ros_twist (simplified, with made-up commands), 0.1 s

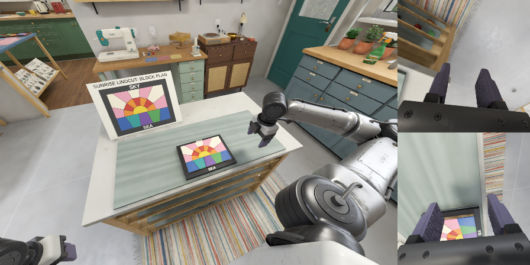R 164 -526 874, 0 0 -100, -76 65 0, 70. L 520 132 820, 0 1 -100, 35 94 1, 42. Base. Head -60 47. Camera 199 -69 1321, 34 -59 -74, -87 -50 0

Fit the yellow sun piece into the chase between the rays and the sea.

right_twist: {linear: {x: -0.047, y: -0.036, z: -0.017}, angular: {x: 0.00, y: 0.00, z: 0.00}}
right_gripper: {position: 0.070}
left_twist: {linear: {x: 0.000, y: 0.000, z: 0.000}, angular: {x: 0.00, y: 0.00, z: 0.00}}
left_gripper: {position: 0.042}
cmd_vel: {linear: {x: 0.000, y: 0.000}, angular: {z: 0.00}}
head: {pan: 0.00, tilt: 0.00}
